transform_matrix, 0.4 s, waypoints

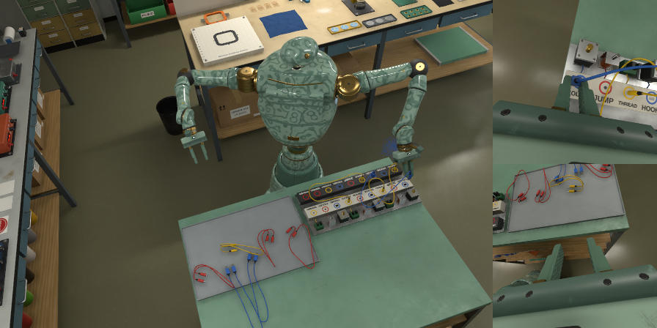R 461 -379 241, 57 42 -71, 58 -82 -1, 40. L 281 565 96, 50 29 -82, 51 -86 1, 14. Base. Camera 1559 231 1640, -60 -22 -77, -23 97 -9
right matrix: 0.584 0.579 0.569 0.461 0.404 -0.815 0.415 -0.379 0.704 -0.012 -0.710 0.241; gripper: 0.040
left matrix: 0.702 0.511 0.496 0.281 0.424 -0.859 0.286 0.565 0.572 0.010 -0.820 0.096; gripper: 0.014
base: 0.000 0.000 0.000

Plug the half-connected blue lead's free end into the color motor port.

left matrix: 0.703 0.511 0.494 0.281 0.424 -0.859 0.286 0.564 0.571 0.008 -0.821 0.089; gripper: 0.000
